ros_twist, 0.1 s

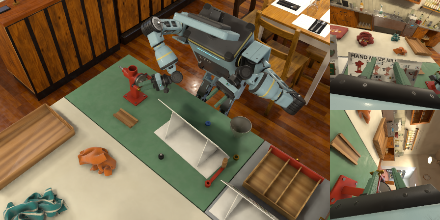R 568 -155 216, 77 -60 -22, 29 2 96, 38. L 502 280 364, 90 -17 -39, -18 -98 1, 49. Base. Camera 1407 795 1501, -48 -44 -76, -68 74 0

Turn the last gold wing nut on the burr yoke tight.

right_twist: {linear: {x: -0.010, y: 0.004, z: 0.012}, angular: {x: 0.00, y: 0.00, z: 0.00}}
right_gripper: {position: 0.039}
left_twist: {linear: {x: 0.000, y: 0.000, z: 0.000}, angular: {x: 0.00, y: 0.00, z: 0.00}}
left_gripper: {position: 0.049}
cmd_vel: {linear: {x: 0.000, y: 0.000}, angular: {z: 0.00}}
